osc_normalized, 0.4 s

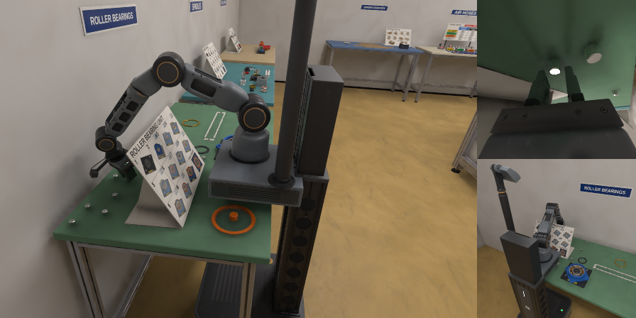R 528 57 32, -17 -29 -94, 87 -49 -1, 30. Base. Camera 7 1005 677, 8 -87 -49, -99 -12 5

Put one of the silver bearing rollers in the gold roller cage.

[-0.003, -0.004, -0.009, 0.000, 0.000, 0.000, 0.83, 0.000, 0.000, 0.000]
